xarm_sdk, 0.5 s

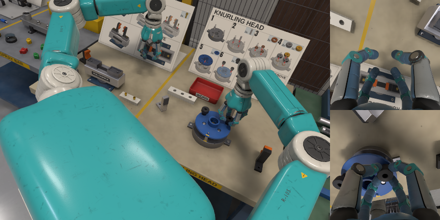R 510 10 92, 0 -1 -100, -62 -79 1, 21, tips 0 -17 123, 17 0 123, 0 18 123, -17 0 123. L 457 405 142, 0 0 -100, -100 -2 0, 35, tips 0 24 123, 24 0 123, 0 -24 123, -24 0 123. Base. Camera -79 -217 681, 52 47 -72, 76 -64 13
right.set_servo_cartesian([510.3, 9.6, 92.0, 179.7, -0.2, -38.2])
right.set_gripper_position(140)
right.move_thumb(0.0, -16.6, 123.1)
right.move_index(17.2, 0.0, 123.0)
right.move_middle(0.0, 17.6, 122.8)
right.move_ring(-17.1, 0.0, 122.6)
left.set_servo_cartesian([457.3, 404.8, 141.6, -179.9, 0.1, -89.0])
left.set_gripper_position(235)
left.move_thumb(0.0, 24.2, 123.3)
left.move_index(24.1, 0.0, 123.2)
left.move_middle(0.0, -24.1, 123.2)
left.move_ring(-24.1, 0.0, 123.2)
base.move(0.0, 0.0, 0.0)

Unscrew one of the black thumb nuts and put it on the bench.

right.set_servo_cartesian([510.3, 8.6, 93.1, 179.7, -0.1, -69.4])
right.set_gripper_position(198)
right.move_thumb(0.0, -21.9, 123.5)
right.move_index(22.3, 0.0, 123.4)
right.move_middle(0.0, 22.6, 123.2)
right.move_ring(-22.3, 0.0, 123.1)
left.set_servo_cartesian([457.2, 404.6, 141.4, -179.9, 0.1, -89.0])
left.set_gripper_position(237)
left.move_thumb(0.0, 23.9, 123.6)
left.move_index(24.6, 0.0, 123.4)
left.move_middle(0.0, -24.7, 123.4)
left.move_ring(-24.7, 0.0, 123.4)
base.move(0.3, 0.0, 0.0)
